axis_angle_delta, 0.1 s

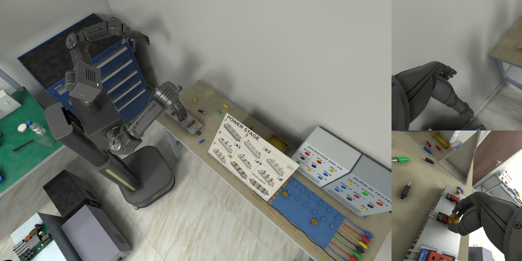R 447 -96 70, 0 0 -100, 4 -100 0, 21, tips 12 22 104, 18 56 106, 3 56 106, -11 48 102, -23 50 92. L 448 331 312, 0 0 -100, -100 0 0, 81, tips 13 10 103, 18 -89 104, 3 -90 105, -11 -90 102, -24 -88 86. Base. Camera 174 -779 1211, 21 42 -88, 83 -56 -7

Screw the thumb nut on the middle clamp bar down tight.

right position: 0.0 0.0 0.0; rotation: -0.67 0.69 -0.27 0.2; gripper: 2.4; thumb: 0.1 -0.2 0.0; index: 0.0 0.1 0.0; middle: 0.0 0.1 0.0; ring: 0.0 0.3 0.0; little: 0.0 0.3 0.0
left position: 0.0 0.0 0.0
base: 0.0 0.0 0.0
